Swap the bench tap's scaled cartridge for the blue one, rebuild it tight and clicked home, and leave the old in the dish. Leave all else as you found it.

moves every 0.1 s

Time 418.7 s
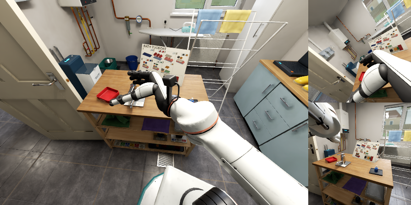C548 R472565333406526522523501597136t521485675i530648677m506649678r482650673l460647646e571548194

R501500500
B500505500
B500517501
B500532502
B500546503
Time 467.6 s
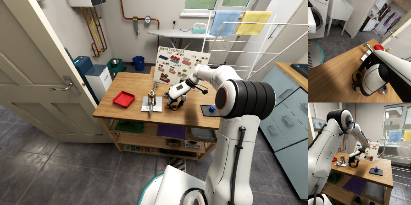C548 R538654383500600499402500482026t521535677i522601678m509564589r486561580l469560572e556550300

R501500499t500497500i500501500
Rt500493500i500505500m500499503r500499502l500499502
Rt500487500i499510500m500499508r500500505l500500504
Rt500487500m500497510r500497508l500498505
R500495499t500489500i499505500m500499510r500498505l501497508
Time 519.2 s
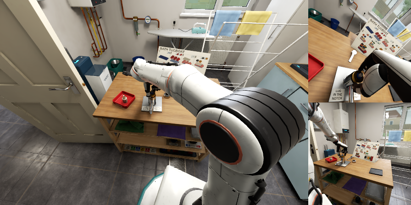C548 R496629393500600501542499591030t521531676i521603678m509562606r486558594l470555585e532535272

Rt500504500i500496500
Ri500496500
Rt500498500i500496500
Rt500502500i500498500
Rt501516497i501486497m500500497r500500497l500500497
Rt502529493i503473493m500499495r500500496l501500496
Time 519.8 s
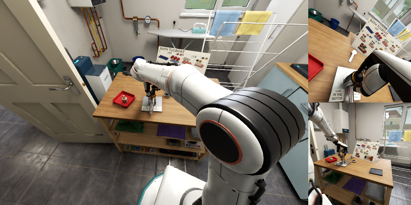C548 R496629393500600501542499591027t521533677i521600678m509562606r486558593l470555585e532535272

Rt503535490i505467490r500500496
Rm500500495r500500496l501501496
Rt504535489i505467489m500500495r500500496
Rr499500496l501501496
Rm500500496r499501496l500501497
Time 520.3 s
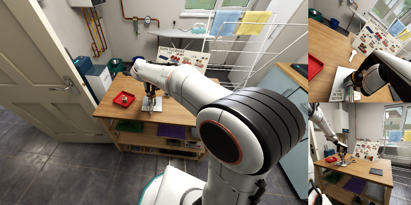C548 R496629393500600501542499591023t521535676i522598678m509561597r486557586l470556578e532535272

Rm500500496r500501496l500501497
Rm500500496r500501496l500501497
R501498500500506500500m500501496r500501497l500501497
R501498499500513500500
R500498499500517500500m500502498r499502498l500501498
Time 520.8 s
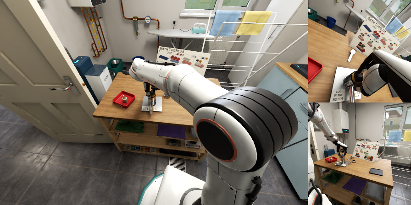C548 R496629393500600501550500587023t519535676i523598678m509562591r486559581l469558573e531536273

R501498499500519500500
R501498499500519500500t508535489m500502499r499502499l500501499
R500498499500519500500
R500498499500514500500
Rt513535490
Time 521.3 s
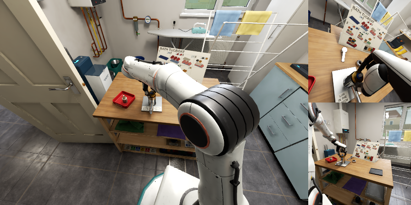C548 R496629393499600501574500567023t515536676i524598678m509564589r485561580l468560572e526540279

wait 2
R501500499t510523494i501478494
Rt502505499i500495499
Rt500499500i500501500
R501499499t500499500i500501500
Rt500499500i500502500
